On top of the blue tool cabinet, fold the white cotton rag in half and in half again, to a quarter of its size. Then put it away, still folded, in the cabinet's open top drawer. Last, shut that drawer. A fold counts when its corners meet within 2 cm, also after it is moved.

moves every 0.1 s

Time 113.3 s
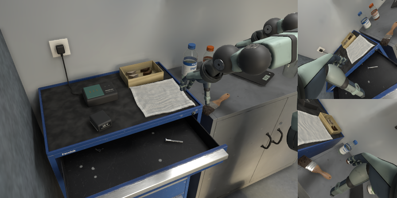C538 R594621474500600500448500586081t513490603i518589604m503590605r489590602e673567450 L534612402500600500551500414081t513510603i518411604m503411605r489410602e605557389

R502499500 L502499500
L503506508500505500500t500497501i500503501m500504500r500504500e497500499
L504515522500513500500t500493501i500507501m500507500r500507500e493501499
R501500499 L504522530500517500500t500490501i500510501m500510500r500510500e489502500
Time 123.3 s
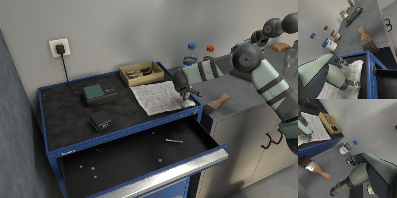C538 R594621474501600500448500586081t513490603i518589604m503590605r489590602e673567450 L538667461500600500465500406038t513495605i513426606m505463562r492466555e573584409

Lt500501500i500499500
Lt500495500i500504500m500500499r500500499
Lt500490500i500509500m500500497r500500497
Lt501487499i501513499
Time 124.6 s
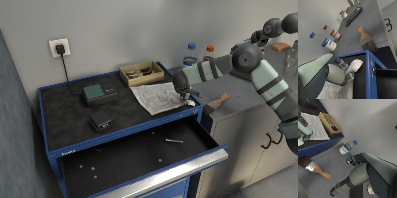C538 R594622474501600500448500586081t513490603i518589604m503590605r489590602e673567450 L538667461500600500465500406000t514468601i514453602m505463556r492465550e572584410

Lt502481492i503518492
L502499499t502480491i503519491m500499498r500499498
Lt503479491i504520491
Lt502479490i503521490
Lt502478489i503522488r500500499
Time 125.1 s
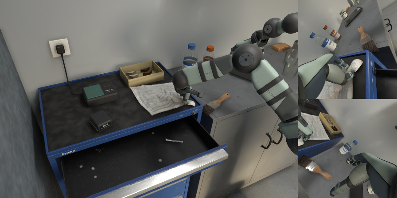C538 R594621474500600500448500586081t513490603i518589604m503590605r489590602e673567450 L538667461500600500465500406000t514467602i514453603m505462553r492464547e573584410

Lt503477489i504523488
hold
hold
Lt503476488i505524487
hold
Li505524487
hold
L501499500
hold
hold
L502499499
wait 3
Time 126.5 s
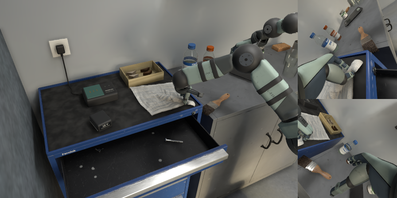C538 R594621474501600500448500586081t513490603i518589604m503590605r489590602e673567450 L538667461500600500465500406000t513467603i514453604m505462553r492464547e573584409

L504490499
L506481498
L509476496t503475488
L512476495
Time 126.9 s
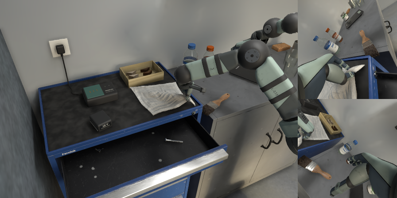C538 R594621474501600500448500586081t513490603i518589604m503590605r489590602e673567450 L540661460500600500465500406000t513467603i514453604m505462553r492464547e575580408

L514477495i505525487
L514478495t503475487
L509484497i505526486
Lt503474487i505527485
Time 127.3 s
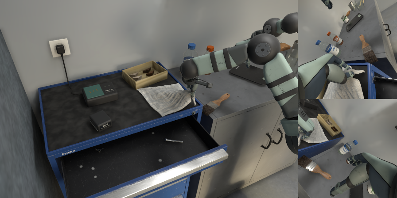C538 R594622474501600500448501586081t513490603i518589604m503590605r489590602e673567449 L544654459500600500465500406000t513466603i514452605m505462553r492464547e581575406

hold
Lt503474486i505528484
L503493499t503473486
hold
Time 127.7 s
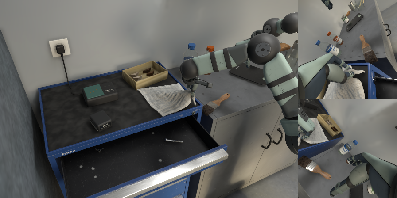C538 R594621474501600500448500586081t513490603i518589604m503590605r489590602e673567449 L544654459500600500465500406000t513466604i514452605m505462553r492464547e581574406

hold
Li505529483
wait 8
L502491499
L502488499
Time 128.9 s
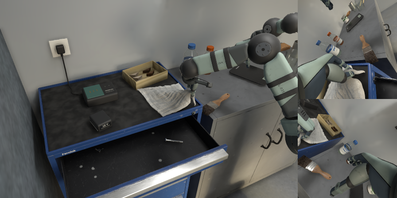C538 R594622474501600500448501586081t513490603i518589604m503590605r489590602e673567449 L544653459500600500465500406000t513466604i514453605m505462553r492464547e581574406

Lt503472485
L502490500
hold
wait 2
L502487499
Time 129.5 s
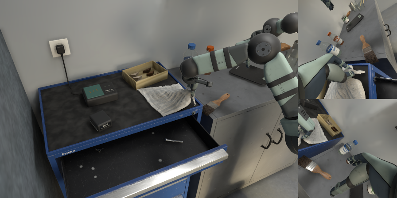C538 R593622474501600500448501586081t513490603i518589604m503590605r489590602e673567449 L544653459500600500465500406000t514466604i514452605m505462553r492464547e581574406

L502484499
Li505529483
hold
Li506530483
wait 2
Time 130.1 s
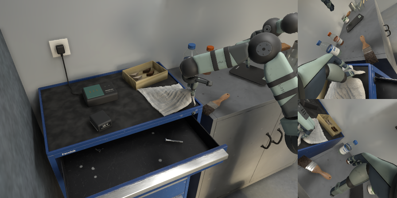C538 R593622474501600500448501586081t513490603i518589604m503590605r489590602e673567449 L544652459501600499465500406000t513466604i513452606m505462553r492464547e582573405

L502484500i506531482
L502481500t504472484
L502481500501500501500
hold
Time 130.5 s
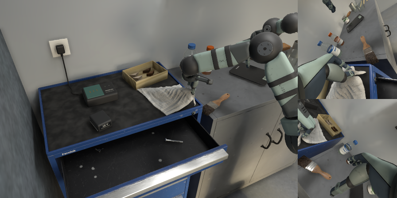C538 R593622474501600500448501586081t513490603i518589604m503590605r489590602e673567449 L544650459500600499465499406000t514466604i514453606m505462553r492464547e582573405

hold
hold
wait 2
R501501496504493501500t500502501i500498501m500497500r500497500 L503488500
R499504494509486501500t500506501i500494501m500494500r500494500 L502489500
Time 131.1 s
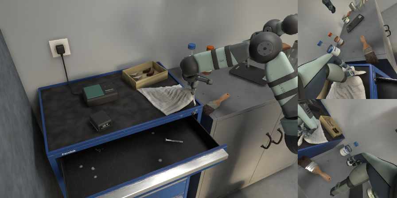C538 R593622474500600504442497582081t513491604i518588605m503588605r490588602e674567450 L544650459500600499465499406000t514465604i514453606m505462553r492464547e582573405

R499504493510484501500t500509501i500491501m500491500r500491500 L502490500
R499504493510484502500t500510500i500490500m500490500r500490500
R499505493510484502500t500510500i500490500m500489500r500490500 L502490500
R499505493510484501500t500511500i500490500m500489500r500489500
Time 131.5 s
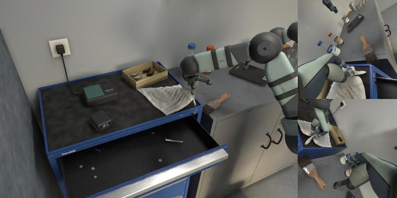C538 R591625472496598517427486566062t513502604i518576605m503577605r490577602e678566452 L544651459500600499465499406000t514465604i514453606m505462553r492464547e582573405

R498505493510484501500t500511500i500490500m500489500r500489500
R498505494510484501500t500511500i500489500m500489500r500489500 L502490499
R499506494510484501500t500511500i500489500m500489500r500489500
R499505494509485502500t500510500i500495500m500495500r500495500
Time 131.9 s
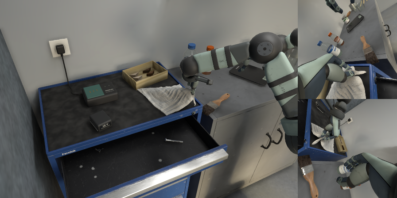C538 R589628470488594531412476541032t513517605i518561606m503561605r490562602e681566454 L544651459500600499465500406000t514465604i514453606m505462553r492464547e582573405

R499505494509484502500t500503500i500495500m500495500r500495500
R499505494510484501500t500503500i500496500m500496500r500496500
R499505494510484501500t500502499i500497499m500498499e503506512
R499505493510484501500t501512497i500493498m500497499e503507514
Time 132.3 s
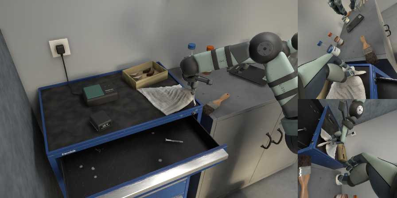C538 R587630468478589540406470514023t513521604i518557605m503558605r490557602e683567458 L544651459500600499465500406000t514465604i514453606m505462553r492464547e582573405

R499505494510484501500t500501500i500499500m500499500
R499505494510484501500t500504500i500498500m500499500
R499506494510484501500t499496502i500503501m500500501
R499505494510484502500t500497501
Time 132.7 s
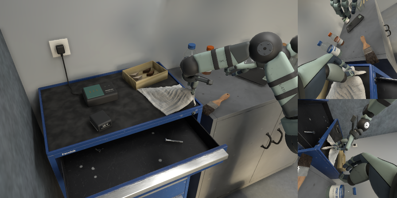C538 R585633466468583546405469490018t513525604i518555605m503557605r490557602e686569463 L544651459500600499465500406000t514465604i514453606m505462553r492464547e582573405

R499505495510484502500
R499506495510484501500
R499506495510484501500
R498506494510484501500
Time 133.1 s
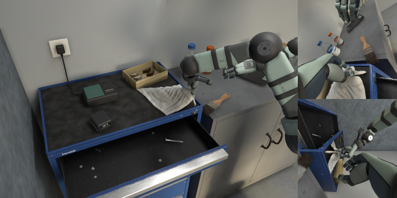C538 R582636464453574548413471460022t513522605i518557605m503557606r490557602e688573469 L544651459500600499465500406000t514465604i514453606m505462553r492464547e582573405

R496506493510484501500
R493508492510484501500e494516513
R490511491510484501500e490517512
R488512490510484501500e486517509
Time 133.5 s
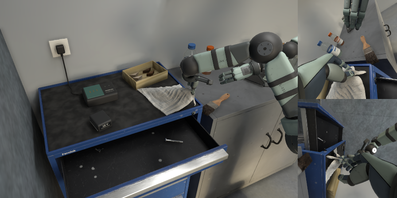C538 R577640461441566546426478437022t513522605i518557605m503557606r490557602e686579473 L544651459500600499465500406000t514465604i514453606m505462553r492464547e582573405

R486512489510484501500
R486512489510484501500
R486513488510484501500
R486513489510484501500
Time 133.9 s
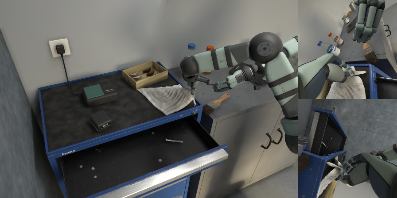C538 R571645457431560540441487420022t513522605i518557605m503557606r490557602e679584475 L544651459500600499465500406000t514465604i514453606m505462553r492464547e582573405

R486513490510484502500
R486512490509485502500
R485512493507488501500
R485511496506491500500
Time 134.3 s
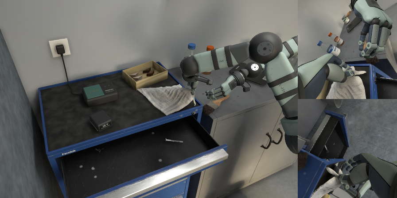C538 R562652453421554531462498408022t513522605i518557605m503557606r490557602e670590474 L544651459500600499465500406000t514465604i514453606m505462553r492464547e582573405

R485511501504495500500
R486510503
R492505502
hold
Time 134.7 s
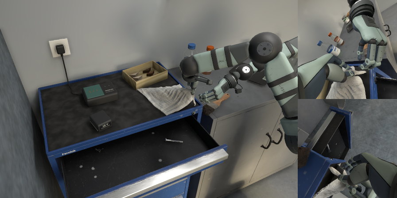C538 R556656454421553530465500406022t513522605i518557605m503557606r490557602e664595473 L544651459500600499465500406000t514465604i514453606m505462553r492464547e582573405

R503498500500500501500
hold
hold
hold
hold
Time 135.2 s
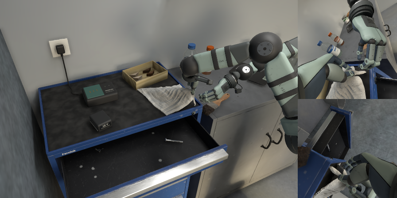C538 R556656454420553530465500406022t513522605i518557605m503557606r490557602e664595473 L544651459500600499465500406000t514465604i514453606m505462553r492464547e582573405

R504498498
R505497497
hold
R503497499
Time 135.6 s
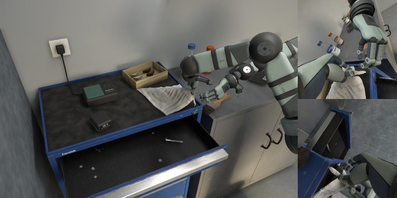C538 R557655454420553530465500406022t513522605i518557605m503557606r490557602e665595473 L544651459500600499465500406000t514465604i514453606m505462553r492464547e582573405

R503498499
hold
R502499499
R497503501
R491509503
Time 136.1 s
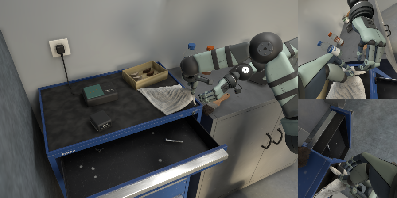C538 R555657455420553530465500406022t513522605i518557605m503557606r490557602e664595473 L544651459500600499465500406000t514465604i514453606m505462553r492464547e582573405

R488511504
R489510504
R491507503
R494505502
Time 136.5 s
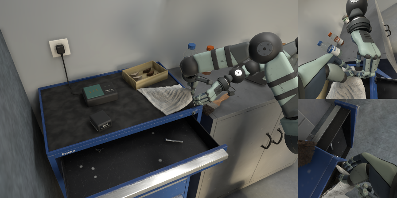C538 R550661457420553530465500406022t513522605i518557605m503557606r490557602e659601472 L544651459500600499465500406000t514465604i514453606m505462553r492464547e582573405

R497502501
hold
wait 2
Rt500504500i500497500m500496500r500497500
Rt500506500i500495500m500494500r500495500
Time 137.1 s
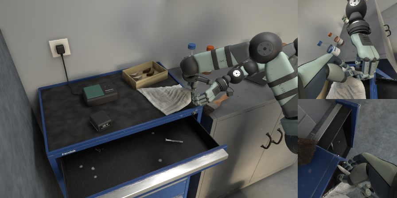C538 R549662457420553530465500406019t513524605i518555605m503555606r490556602e658603472 L544651459500600499465500406000t514465604i514453606m505462553r492464547e582573405

Rt500506500i500495500m500494500r500495500
Rt500506500i500495500m500493499r500494500
Rt500505500i500495500m500493499r500494500
Rt500505500i500494500m500493499r500494499
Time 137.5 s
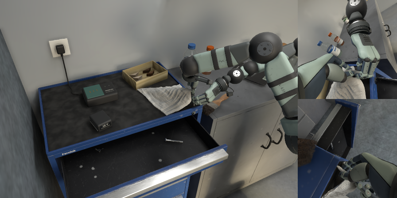C538 R549662456420553529465500406007t513531605i518550606m503550606r489550603e658603472 L544651459500600500465500406000t514465604i514452606m505462553r492464547e582573405

Rt500505500i500494500m500493499r500493499
Rt500506500i500493500m500492499r500493499
Rt500507500i500492499m500497499r500493499
Rt500509499i500492498
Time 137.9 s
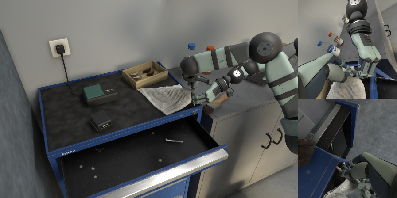C538 R549662456420553529466500406002t512532606i518545606m503549607r488547604e658603471 L544651459500600500465500406000t514465604i514452606m505462553r492464547e582573405

Rt501511497m501493497r501496498
Rt502524491i498487494m501487495r502494497
Rt504534484i497482491m501484493r502492497
Rt505536481i498481490m501483492
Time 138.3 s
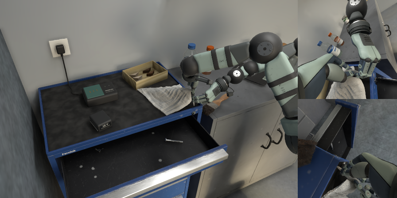C538 R549662456420553529466500406000t511537605i517538604m500548608r489547604e658603471 L544651459500600500465500406000t514465604i514452606m505462553r492464547e582573405

Rt505535482m503484492
Ri498485492 Li506531482
Rr501492496
hold
Lt503472485
R502496501 L502489499
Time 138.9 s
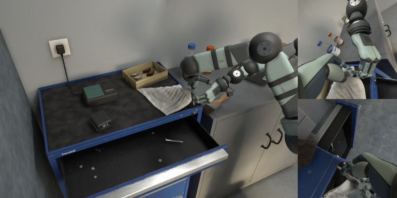C538 R549662456420553529466500406000t511538605i518538604m503549608r489547603e658603471 L545651459500600500465500406000t514465604i514452606m505462553r492464547e582573405

R502494501 L502488499
R502492501
R502491501 L502487498t503472484
R502490501m502483492 L502487498
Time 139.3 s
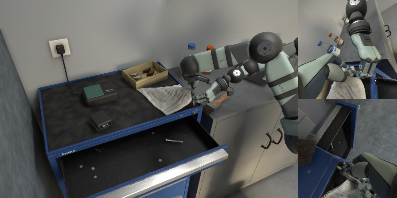C538 R549662456421554529466501406000t511538605i518538604m502549608r489547604e658602471 L545650459500600499465500406000t514465604i514452606m505462553r492464547e582573405

hold
hold
hold
R501488501
R501486501 L502487499
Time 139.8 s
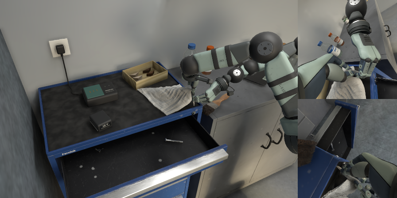C538 R549661457421553530465501406000t510539604i518538604m500547608r489545603e658601471 L544650459500600500465500406000t513465604i514452606m505462553r492464547e582572404

R503488501m505484492e502502503
R503496500r501496498 L501499498
R500499501
hold
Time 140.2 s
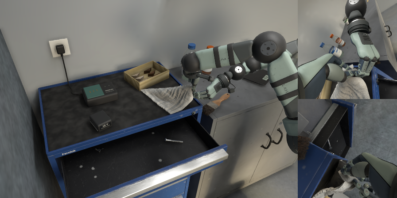C538 R549657457420552530465500406000t510540604i518538604m500547608r490544602e659601472 L545647459500600500465500406000t513465604i513452606m505462553r492464547e582572403

L502500499
hold
hold
hold
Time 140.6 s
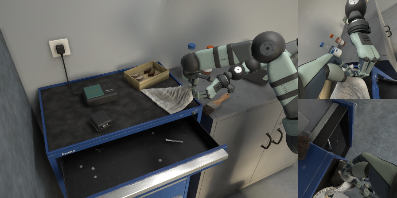C538 R549657457420552530465500406000t510540604i518538604m500547608r490544602e659601472 L545647459500600500465500406000t513465604i513452606m505462553r492464547e582572404

hold
hold
hold
Rm504487494
Rt505520491i499494497m504490495r500501499
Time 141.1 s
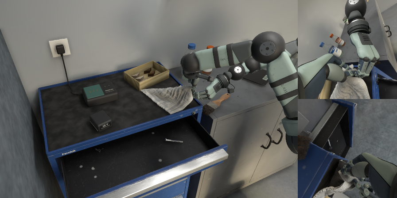C538 R549657457420553530465500406000t510540604i518538604m500547608r490544602e659601472 L545647459500600500465500406000t513465604i513452606m505462553r492464547e582572404

Rt503497499i500509501m503502497r500508500
Rt502481501i500518502m501512499r499513501
Rt502478500i500515500m502512497r500515500
Rt502479500i500514500m502510498
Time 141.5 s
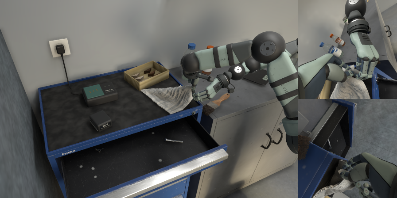C538 R549657457420552530465500406016t512527605i518553606m502557606r489556603e659601472 L545647459500600500465500406000t513465604i513452606m505462553r492464547e582572404

Rt500491500m501504499
Rt500497500r500501500
hold
hold
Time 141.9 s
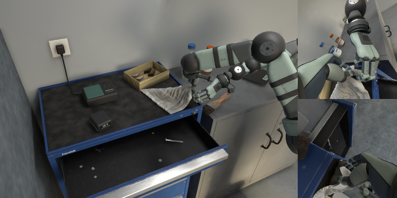C538 R549657457420552530465500406031t513518605i518560605m503561605r490561602e659601472 L545647459500600500465500406000t513465604i513452606m505462553r492464547e582572404

hold
R502498499
R503498499
R508495498
R512492496
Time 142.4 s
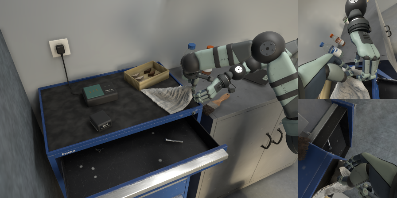C538 R550657456420553530465500406031t513518605i518561605m503561605r489561602e660600472 L545647459500600500465500406000t513465604i513452606m505462553r492464547e582572404

R516489494
R519487492
R522485492
R522485492
